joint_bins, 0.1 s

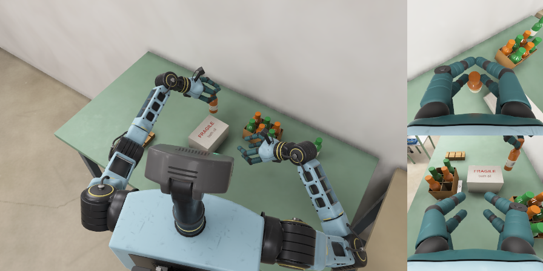R joints 14 43 -16 122 -102 65 -121, 462 -97 163, 32 77 -55, 92 -39 -1, 31, tips 19 -24 131, 19 24 131, -19 24 131, -19 -24 131. L joints 56 12 -26 55 -109 63 -140, 703 63 169, 44 -72 -54, -85 -52 0, 0, tips 19 7 130, 19 -7 130, -19 -18 131, -19 17 131. Torso joints 743. Base. Camera -200 -96 1141, 57 13 -81, 20 -98 -2

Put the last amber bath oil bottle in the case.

126 131 136 120 135 129 122 71 128 128 128 128 128 128 128 128 128 128 128 128 122 136 131 149 131 138 136 1 128 128 128 128 128 128 128 128 128 128 128 128 128 128 128 128
